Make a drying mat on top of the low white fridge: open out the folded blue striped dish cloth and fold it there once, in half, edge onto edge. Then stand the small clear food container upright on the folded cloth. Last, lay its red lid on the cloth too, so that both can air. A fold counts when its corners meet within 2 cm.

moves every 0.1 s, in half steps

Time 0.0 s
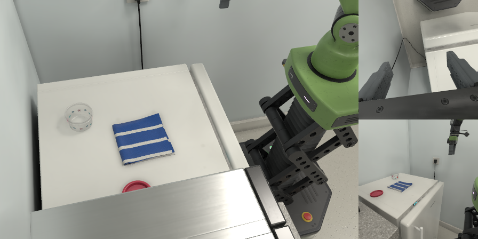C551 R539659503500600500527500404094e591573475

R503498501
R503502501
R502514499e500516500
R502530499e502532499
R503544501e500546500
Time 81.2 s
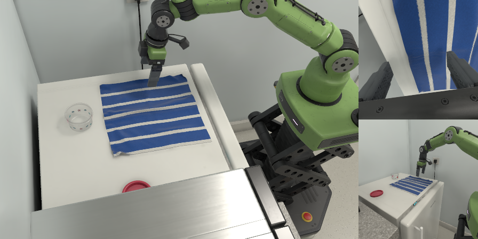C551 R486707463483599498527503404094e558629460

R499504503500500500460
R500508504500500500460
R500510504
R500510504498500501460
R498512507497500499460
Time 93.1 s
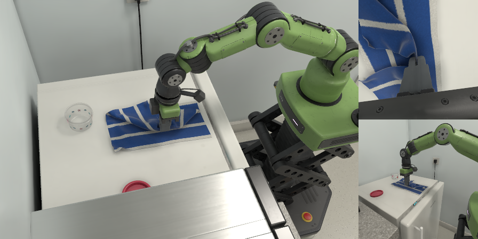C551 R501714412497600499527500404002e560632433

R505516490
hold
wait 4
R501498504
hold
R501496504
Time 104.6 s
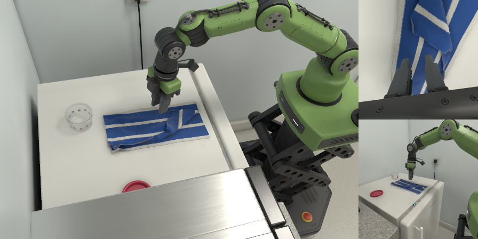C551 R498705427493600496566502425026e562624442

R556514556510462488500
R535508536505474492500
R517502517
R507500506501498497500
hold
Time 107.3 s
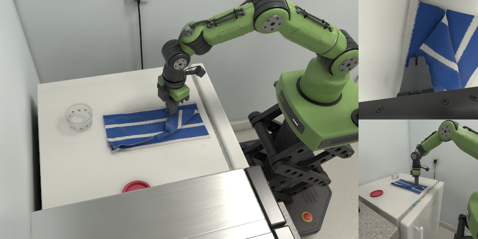C551 R506718433500600500562500422002e561626441

R514454491502494506500
R526436479506490510500
R538430470509486514500
R550438462513480518500
R558456456517476521500
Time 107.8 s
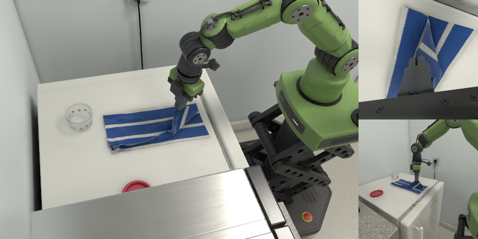C551 R513704427489599506570512429002e575613433

R562490455519476521500
R561520457518478519500
R549538466515484516500
R537542475511488511500
R528542483507494508500
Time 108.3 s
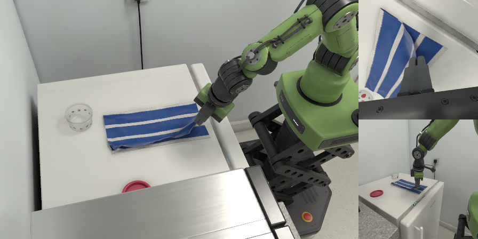C551 R527709416472595516577532446002e589609420

R523538487504496505500
R519532488501498504500
R516528492501498502500
R511516496
R506504500
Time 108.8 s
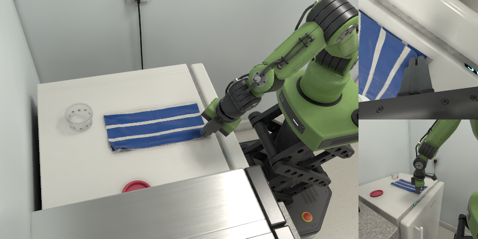C551 R531717413469593518578536448002e589612415

hold
hold
R501498502501500502514
hold
R501496502
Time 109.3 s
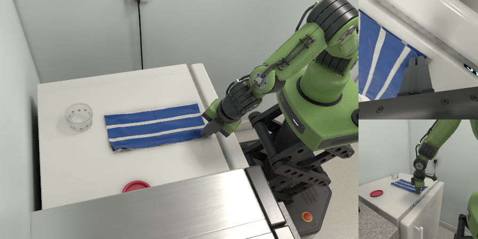C551 R532717413468593518577536448002e589612415

hold
hold
hold
hold
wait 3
R501498502499500498500
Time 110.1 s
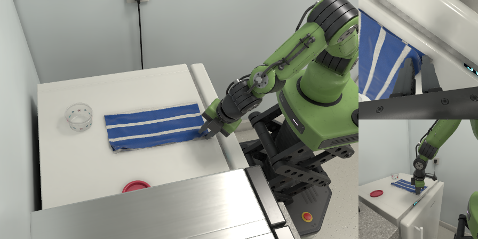C551 R531717413468593518577537448016e589612415

R504498500495500491500
R508500499489500483500
R511500500488500479500
R511500500487500477500
R513500495487500477500
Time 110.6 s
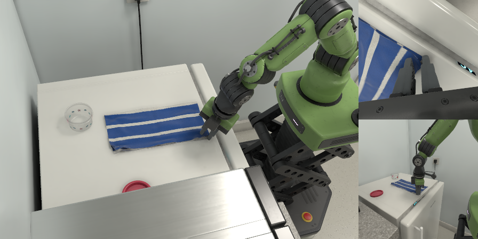C551 R533718412482598510581521446016e585611420

R517496494490500480500
R519476493493500488500
R510454492495502498540
R474442493491510510540
R434442495486518520540
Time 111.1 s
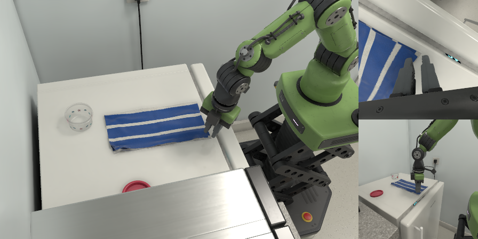C551 R534710409488599503581511442016e586608425

R406448502480526527540
R394454509475530531540
R390456514474530533540
R391458518475530535540
R389464519473530536500
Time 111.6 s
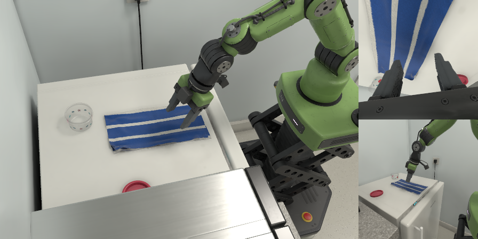C551 R506698412461591490559517421056e582608432

R386472520473528536500
R384484521473526536500
R386492520473522536500
R387500518475520535500
R387506518476518533500
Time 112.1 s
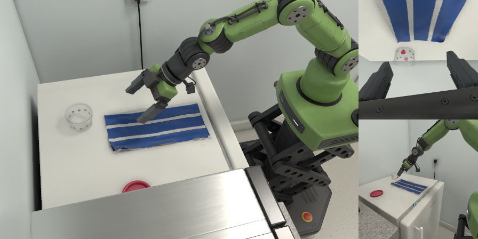C551 R476695417432571483535511407094e570617435

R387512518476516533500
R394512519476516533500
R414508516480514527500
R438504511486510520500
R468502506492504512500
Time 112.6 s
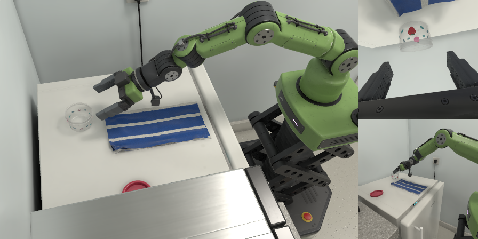C551 R451697421415549482521501402094e557635438

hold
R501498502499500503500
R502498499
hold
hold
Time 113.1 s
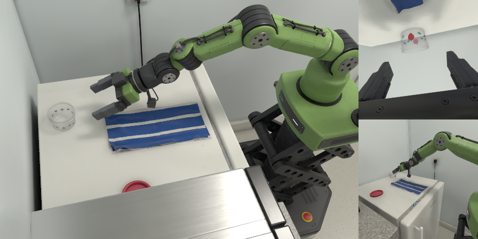C551 R449698421413547482520500402094e556637439

hold
R501494502510496505500
R498490501523488508500
R496484500537480514500
R494480500550474519500e503508475
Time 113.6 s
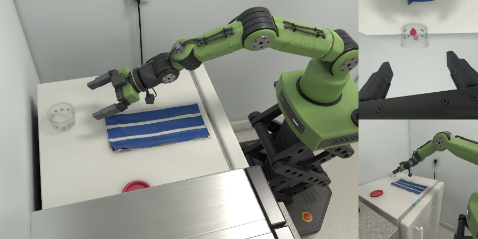C551 R448696421412544482529521407094e556637437

R492476501562470523500
R490474502568468525500
R490474502570468527500
R492476501572470526500
R492476501572472526500
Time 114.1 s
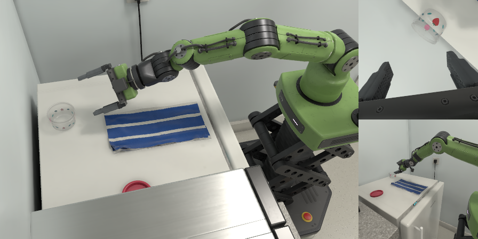C551 R445690421408535482540577451094e557640430

R490476502573472528500
R490478502575474527500
R490480502575476527500
R492480501575478527500
R491482504575480527500
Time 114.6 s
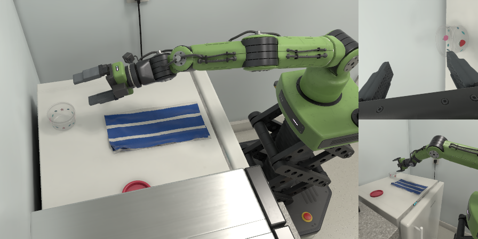C551 R442685421405526482522595522094e558646424

R490482502575480527500
R490484502575482527500
R492486501575484527500
R493488503575486529500
R490488502575488529500
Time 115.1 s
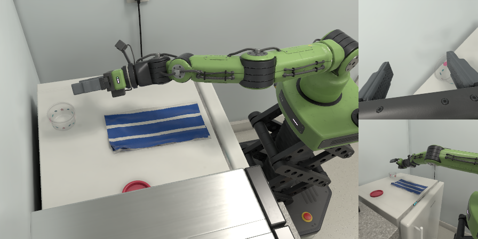C551 R439682421403516481494559581094e558655419

R490490502575490527500
R492492501569492525500
R494494502562492523500
R494496502548494518500
R497498503532498511500
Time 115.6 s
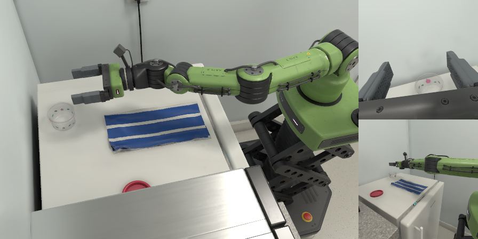C551 R437681421402508481481504598094e557667418

R500496504516500507500
hold
R501496504500500500500
hold
hold
R503498501
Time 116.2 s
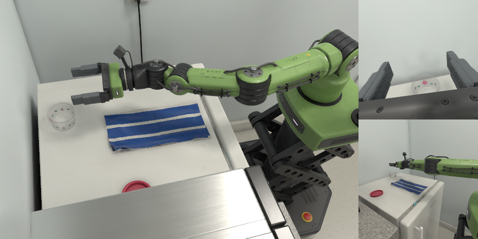C551 R437681421402507481481499598094e557668418

R503506501e500516500
R503520501e500530500
R503538501e500542500
R501546502e499548503
R501552504e497552503
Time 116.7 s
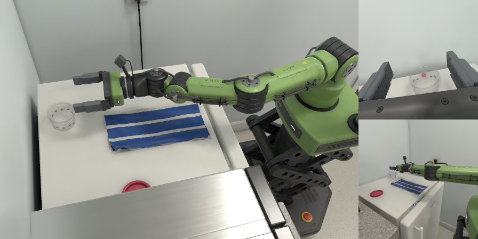C551 R437690421402507481481500598094e557676417

R501548504e499550503
R503542503e500546500
R503540501e500546500
R501540502e499548503
R501536502e499544503
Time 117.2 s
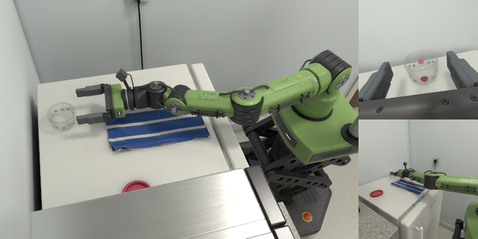C551 R437703421402507481481500598094e557689418

R501524504e498534501
hold
R503498501
hold
hold
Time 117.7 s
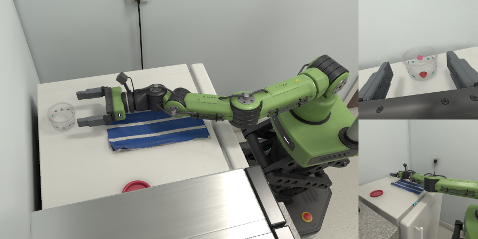C551 R437705421402507481481500598094e558693417

hold
R494500502
R487502501499500498500
R480504499
R478502498499500498500
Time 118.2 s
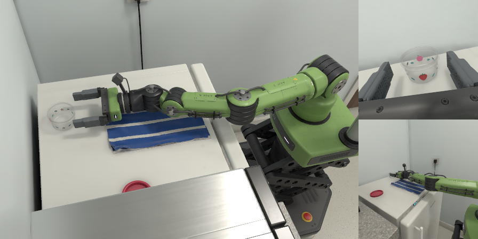C551 R433706420402508481481500598094e556694421

R478502498501500497500
R480502499501500497500
R485502499
R489500500499500498500
R494498500
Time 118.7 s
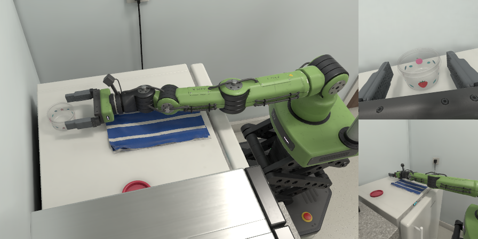C551 R428707419402510482482500598094e551695432

R498498501
R501498502
R501498502
hold
hold
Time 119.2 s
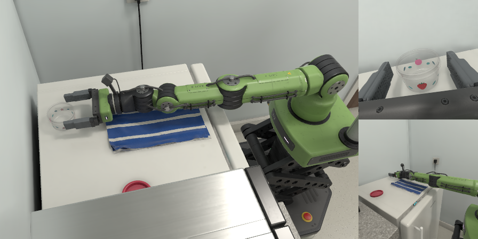C551 R427707420402510482482500598094e550696437

hold
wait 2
R504496500500498500497
R504496499
hold
R503498503500502500497
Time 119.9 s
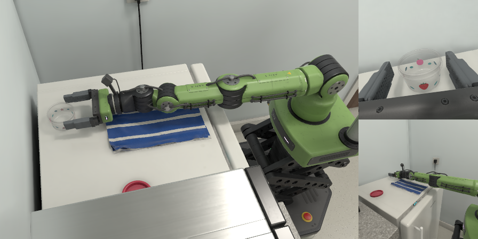C551 R427707419402510481481500598091e549696438

R503498503
hold
hold
hold
R503496503500500500497
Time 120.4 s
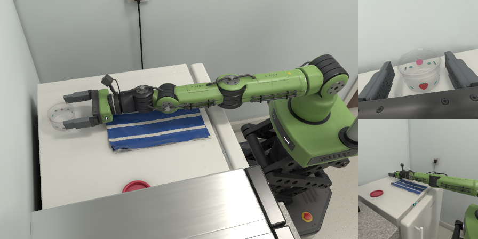C551 R427707419402510482482500598088e549696438

R503496503500500500496
R505496502498500501497
R504498500
R504498499500500500497
R503498503
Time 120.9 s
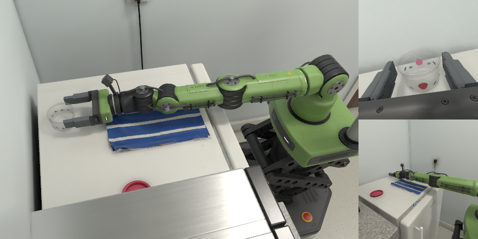C551 R427707419402510482482500598079e549696438

R503496503500500500497
hold
R503498503500500500497
hold
hold
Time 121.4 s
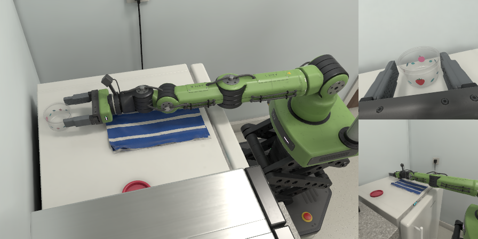C551 R427707419402510482482500598073e549696438

hold
R505496502
R507496502
R509496501500500500497
R511496502
R515496505
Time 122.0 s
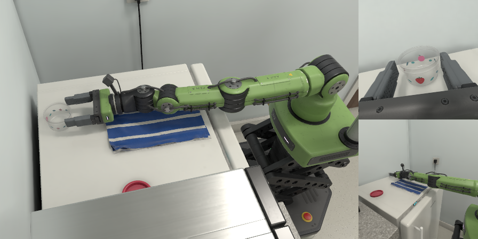C551 R428707419402511482481500598073e551695433

R519496504
R521496505
R522496507
R522498507
R519498505
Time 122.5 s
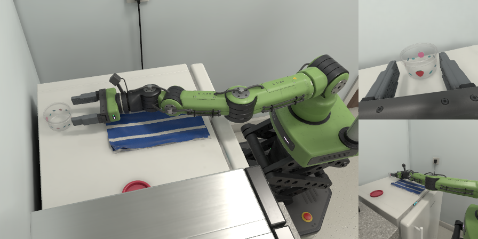C551 R433707420402511482481500598070e555694422

R517498504
R512496504
R507496502
hold
R501498504
hold
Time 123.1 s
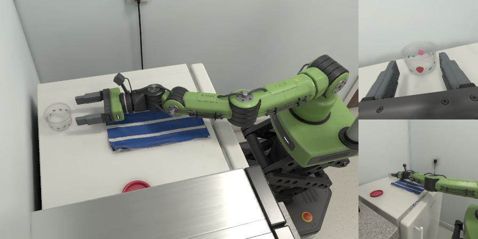C551 R436707421402511482482500598070e557693419

hold
R503496501487500494497
R503494503472502487496
R503490503454506481500
R503492503439510474500
R503492503428514470497
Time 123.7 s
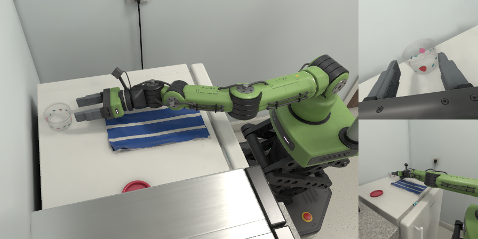C551 R436706421403517481488533594066e556686421

R503494503425518467500
R501498504425520467497
R503500501423522467500
R501504502424524469497
R501506502425526473500
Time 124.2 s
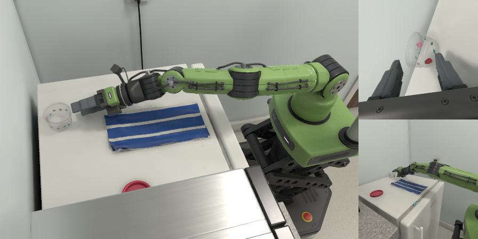C551 R436706421407531482520585548057e554676429

R496508501436524479497
R494508500451518489500
R491508499467512493497
R489506498481506496500
R487502501493502498497
